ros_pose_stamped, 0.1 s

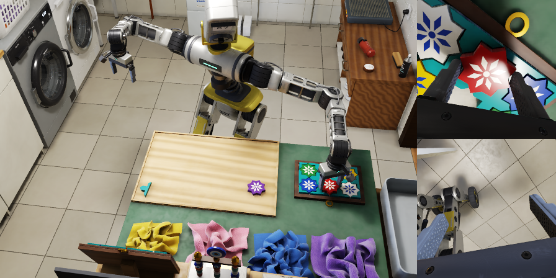R 280 -380 194, 0 0 -100, 0 -100 0, 110. L 218 652 44, 0 0 -100, 76 -65 0, 67. Base. Camera 1325 901 1413, -55 -42 -72, -58 81 -3
right_pose: {position: {x: 0.2798, y: -0.3800, z: 0.1939}, orientation: {x: 1.000, y: -0.001, z: 0.000, w: 0.000}}
right_gripper: {position: 0.1100}
left_pose: {position: {x: 0.2181, y: 0.6522, z: 0.0442}, orientation: {x: -0.908, y: -0.419, z: 0.001, w: 0.001}}
left_gripper: {position: 0.0669}
base: {forward: 0.0000, left: 0.0000, turn_left: 0.000}

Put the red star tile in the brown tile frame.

right_pose: {position: {x: 0.2796, y: -0.3800, z: 0.1940}, orientation: {x: 1.000, y: -0.001, z: 0.000, w: 0.000}}
left_pose: {position: {x: 0.2180, y: 0.6524, z: 0.0392}, orientation: {x: -0.908, y: -0.419, z: 0.001, w: 0.000}}
left_gripper: {position: 0.0461}
base: {forward: -0.0001, left: 0.0000, turn_left: 0.000}
